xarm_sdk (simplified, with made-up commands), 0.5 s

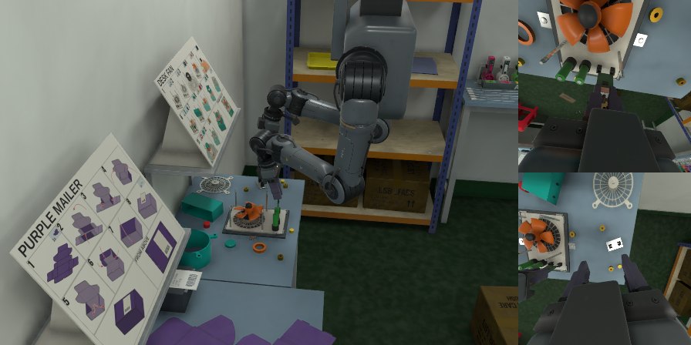R 350 -234 186, 21 5 -98, 27 -96 1, 61. L 277 -50 103, -26 0 -97, 0 -100 0, 15. Base. Camera 101 1527 1134, 13 -85 -51, -99 -15 0
right.set_servo_cartesian([349.5, -233.6, 185.7, 179.7, -12.5, 15.8])
right.set_gripper_position(549)
left.set_servo_cartesian([277.3, -50.3, 103.3, -179.9, 14.9, 0.1])
left.set_gripper_position(134)
base.move(0.0, 0.0, 0.0)

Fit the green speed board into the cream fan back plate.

right.set_servo_cartesian([349.5, -233.5, 185.6, 179.7, -12.5, 15.8])
left.set_servo_cartesian([277.3, -49.9, 78.9, -179.9, 14.9, 0.1])
left.set_gripper_position(81)
base.move(-0.1, -0.1, 0.0)
